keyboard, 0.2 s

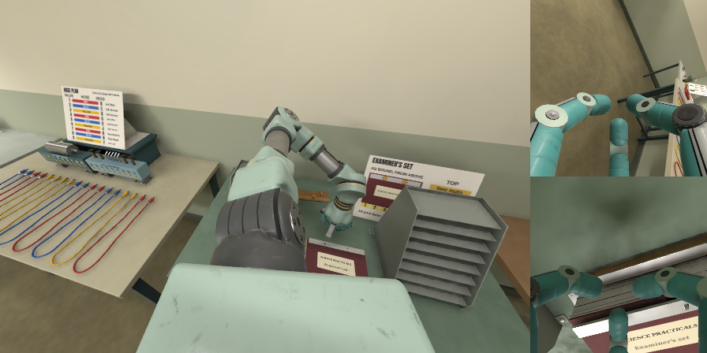R 260 621 378, -2 100 -3, 43 -2 -90, 30, tips 0 -24 131, 19 11 131, -20 11 131. L -460 565 -339, -94 34 7, -34 -94 2, 17, tips 0 17 147, 14 -9 147, -15 -8 147. Base. Head -86 42. Camera 726, 0 67 74, 100 0 0

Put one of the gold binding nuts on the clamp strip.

R> f10 w40 x2 thumb 0 1 0 index -1 -1 0 middle 1 -1 0 L> x1
